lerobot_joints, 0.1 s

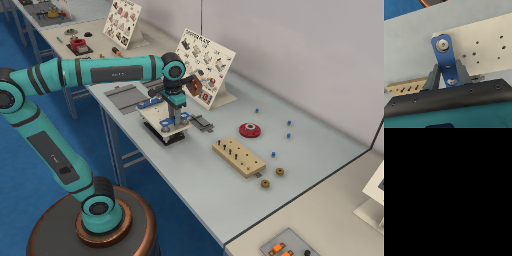R joints 4 -23 117 0 85 -17, 424 -27 982, 0 0 -100, -22 98 0, 35. Base. Camera 110 -1021 1700, 29 75 -59, 93 -37 -1
{"j1.pos": 4.3, "j2.pos": -22.8, "j3.pos": 117.4, "j4.pos": 0.1, "j5.pos": 85.0, "j6.pos": -17.0, "grip.pos": 32, "forward.pos": 0.0, "left.pos": 0.0, "turn_left.pos": 0.0}

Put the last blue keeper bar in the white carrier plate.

{"j1.pos": 4.3, "j2.pos": -22.6, "j3.pos": 118.0, "j4.pos": 0.1, "j5.pos": 84.4, "j6.pos": -16.7, "grip.pos": 0, "forward.pos": 0.0, "left.pos": -0.2, "turn_left.pos": 0.0}
